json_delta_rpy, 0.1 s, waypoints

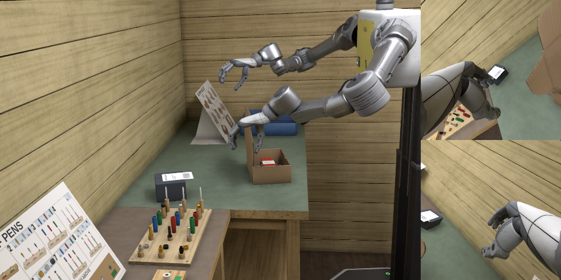R 639 -205 354, 51 14 -85, 82 22 53, 55, tips 13 15 134, 25 86 136, 7 86 135, -11 87 131. L 599 225 197, 20 -4 -98, -96 21 -20, 61, tips 12 -12 134, 25 -89 135, 7 -90 135, -11 -90 131. Base. Camera 678 1942 720, 3 -96 -27, -100 -1 -5

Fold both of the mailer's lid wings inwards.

{"right": {"position": {"x": 0.2, "y": 1.9, "z": 0.6}, "rotation": {"roll": 0.4, "pitch": -0.2, "yaw": -0.2}, "grip": 0.54, "thumb": {"thumb_x": -0.6, "thumb_y": -0.7, "thumb_z": 0.7}, "index": {"index_x": 0.0, "index_y": 0.1, "index_z": 0.0}, "ring": {"ring_x": 0.0, "ring_y": -0.5, "ring_z": 0.0}}, "left": {"position": {"x": -0.1, "y": 1.6, "z": -0.2}, "rotation": {"roll": -0.3, "pitch": 0.1, "yaw": 0.0}, "grip": 0.60, "thumb": {"thumb_x": 0.3, "thumb_y": 0.0, "thumb_z": 0.0}, "index": {"index_x": 0.0, "index_y": -0.1, "index_z": 0.0}, "middle": {"middle_x": 0.0, "middle_y": -0.8, "middle_z": 0.0}, "ring": {"ring_x": 0.0, "ring_y": -0.2, "ring_z": 0.0}}, "base": {"forward": -2.9, "left": -5.9, "turn_left": -0.9}}
